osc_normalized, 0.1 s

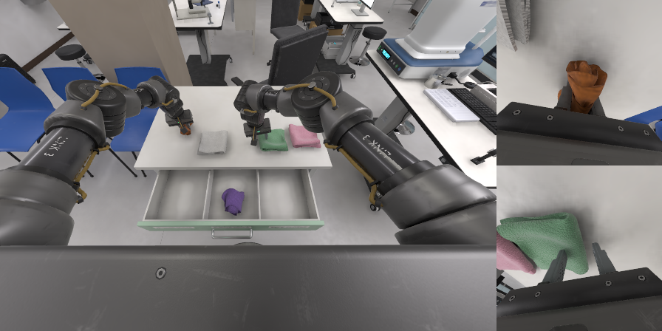R 657 -59 832, 26 -19 -95, -7 97 -22, 48. L 742 321 818, 34 8 -94, -24 97 0, 22. Base. Camera 119 0 1434, 53 0 -85, 0 -100 0

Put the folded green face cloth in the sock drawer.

[0.000, 0.000, -0.015, 0.000, 0.000, 0.000, 0.13, 0.000, 0.000, 0.000, 0.000, 0.000, 0.000, 0.67, 0.000, 0.000, 0.000]
